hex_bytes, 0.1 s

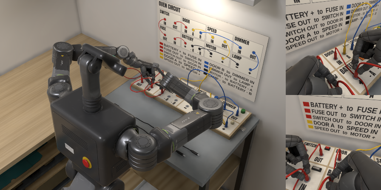R 50 1119 1359, -44 83 35, 67 4 74, 0, tips 16 38 125, 16 55 126, 7 44 67, -10 41 60, -22 41 54. L -7 1127 1416, 27 83 -50, -88 1 -47, 0, tips 18 -35 125, 16 -53 126, 6 -44 66, -10 -41 60, -21 -41 54. Base. Camera 1186, -3 65 76, 100 5 0

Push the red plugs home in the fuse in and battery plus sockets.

7F57F5812800800800FFF8008008008008008008008008008058097F4800800800800800800800800800FE6800800800800800800800800800800800800800800800800800800
